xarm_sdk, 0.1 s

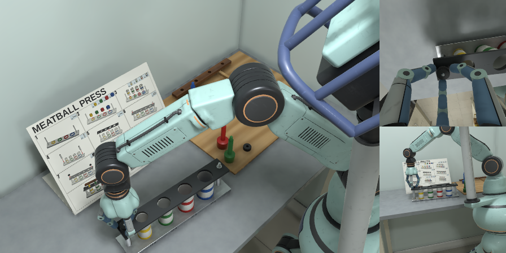R 424 382 118, 0 1 -100, -83 -55 0, 33, tips 0 -24 147, 21 12 147, -21 12 147. Base. Camera -61 787 1128, 39 -57 -73, -83 -56 0
arm.set_servo_cartesian([423.5, 382.3, 118.3, -180.0, 0.5, -56.3])
arm.set_gripper_position(197)
arm.move_thumb(0.0, -24.5, 146.8)
arm.move_index(21.4, 12.4, 146.7)
arm.move_middle(-21.0, 11.7, 147.1)
base.move(0.0, 0.0, 0.0)

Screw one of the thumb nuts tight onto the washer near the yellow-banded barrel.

arm.set_servo_cartesian([423.6, 382.3, 118.4, -180.0, 0.5, -57.1])
arm.set_gripper_position(146)
arm.move_thumb(0.0, -19.6, 146.8)
arm.move_index(16.8, 10.2, 147.1)
arm.move_middle(-16.1, 9.2, 147.1)
base.move(0.0, 0.1, 0.0)
